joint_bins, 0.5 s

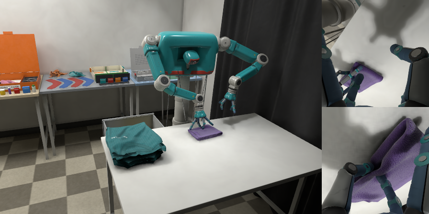R joints 41 -4 -92 67 17 -66 85, 315 76 821, 38 11 -92, 89 23 39, 10, tips 0 -13 123, 93 0 112, 0 11 122, -93 0 111. L joints 18 70 -66 130 45 -59 -10, 228 288 930, 4 -18 -98, -21 96 -18, 69, tips 0 42 123, 96 0 108, 0 -41 123, -92 0 112. Torso joints 657. Base. Camera 1773 -472 1615, -91 15 -39, 15 99 3

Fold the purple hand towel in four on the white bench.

133 130 125 134 132 125 132 0 128 134 128 130 128 126 128 124 129 126 128 126 128 128 128 128 128 128 128 141 128 128 128 128 128 128 128 128 128 128 128 128 128 128 128 128
